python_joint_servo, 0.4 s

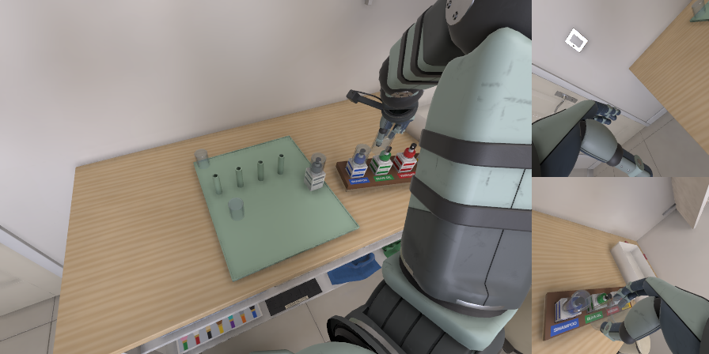R joints 161 11 -41 114 17 -13 29, 365 -556 199, 1 1 -100, 20 -98 -1, 34, tips 13 15 104, 20 61 105, 5 62 105, -9 36 47. L joints 158 -8 -42 124 -39 -5 -15, 457 326 203, 0 0 -100, -100 0 0, 81, tips 13 10 103, 18 -89 104, 3 -89 105, -11 -90 102. Torso joints 668. Base. Head -33 48. Camera 119 -43 599, 56 -36 -75, -54 -84 0
right.servo_j([2.805, 0.200, -0.709, 1.985, 0.299, -0.230, 0.510])
right.gripper.move(0.034)
right.move_thumb(0.013, 0.015, 0.104)
right.move_index(0.020, 0.061, 0.105)
right.move_middle(0.005, 0.062, 0.105)
right.move_ring(-0.009, 0.036, 0.047)
left.servo_j([2.752, -0.137, -0.730, 2.161, -0.680, -0.089, -0.258])
left.gripper.move(0.081)
left.move_thumb(0.013, 0.010, 0.103)
left.move_index(0.018, -0.089, 0.104)
left.move_middle(0.003, -0.089, 0.105)
left.move_ring(-0.011, -0.090, 0.102)
torso.move(0.668)
base.move(0.000, 0.000, 0.000)
head.move(-0.574, 0.845)

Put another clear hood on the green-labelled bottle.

right.servo_j([2.740, 0.394, -0.803, 1.766, 0.185, -0.205, 0.289])
right.gripper.move(0.020)
right.move_thumb(0.014, 0.032, 0.101)
right.move_index(0.019, 0.052, 0.103)
right.move_middle(0.005, 0.052, 0.102)
right.move_ring(-0.009, 0.035, 0.048)
left.servo_j([2.752, -0.136, -0.731, 2.161, -0.680, -0.090, -0.259])
